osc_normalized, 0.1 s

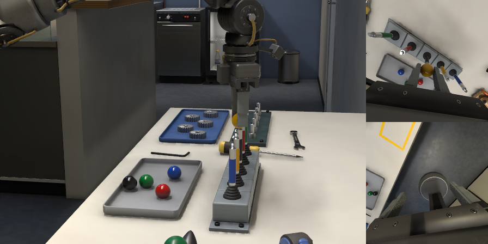R 457 19 272, 0 0 -100, 0 -100 0, 110. L 534 591 163, 0 1 -100, 91 -41 0, 31. Camera 1467 -195 456, -80 55 -24, 57 82 -1

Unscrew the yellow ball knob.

[0.000, 0.000, 0.000, 0.000, 0.000, 0.000, -1.00, 0.000, 0.000, 0.000, 0.000, 0.001, -0.325, 0.18]
